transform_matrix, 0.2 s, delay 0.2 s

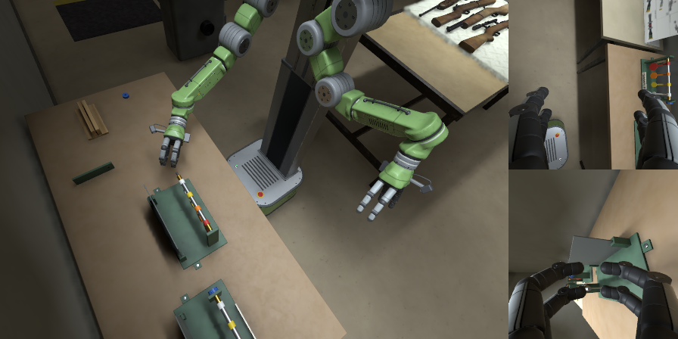R 626 44 131, 69 67 -27, -6 -32 -95, 20, tips 19 -19 130, 18 17 129, -18 18 129, -18 -18 129. L 217 589 260, 43 27 -86, 90 -13 41, 126, tips 18 74 147, 18 -74 147, -18 -74 147, -18 74 147. Base. Camera 758 541 948, -40 -33 -86, -78 62 12
right matrix: 0.722 -0.064 0.689 0.626 -0.669 -0.320 0.671 0.044 0.177 -0.945 -0.273 0.131; gripper: 0.020; thumb: 0.019 -0.019 0.130; index: 0.018 0.017 0.129; middle: -0.018 0.018 0.129; ring: -0.018 -0.018 0.129
left matrix: 0.000 0.902 0.432 0.217 0.954 -0.130 0.272 0.589 0.301 0.413 -0.860 0.260; gripper: 0.126; thumb: 0.018 0.074 0.147; index: 0.018 -0.074 0.147; middle: -0.018 -0.074 0.147; ring: -0.018 0.074 0.147
base: 0.000 0.000 0.000

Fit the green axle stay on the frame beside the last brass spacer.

right matrix: 0.717 0.164 0.677 0.627 -0.438 -0.650 0.621 0.029 0.542 -0.742 -0.394 0.136; gripper: 0.016; thumb: 0.019 -0.018 0.131; index: 0.018 0.018 0.131; middle: -0.018 0.018 0.131; ring: -0.018 -0.018 0.131
left matrix: 0.000 0.902 0.431 0.217 0.953 -0.130 0.272 0.589 0.301 0.411 -0.860 0.260
